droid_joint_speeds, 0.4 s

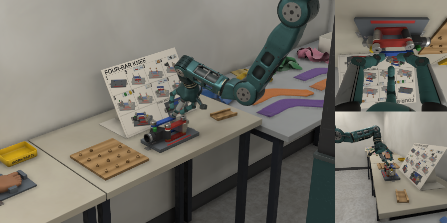R joints -4 20 86 -31 -103 -47, 568 -27 133, 51 0 -86, 54 78 32, 33, tips 0 -25 152, 21 12 152, -21 12 153. Torso joints 832. Base. Camera -598 1562 1052, 55 -72 -42, -80 -60 -1

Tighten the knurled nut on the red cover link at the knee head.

[0.01, 0.12, -0.16, -0.33, 0.51, -1.72, 0.78, 0.000, 0.000, 0.000, 0.000, 0.000, 0.000, 0.000, 0.000, 0.000, 0.000, 0.000, 0.000, 0.000]
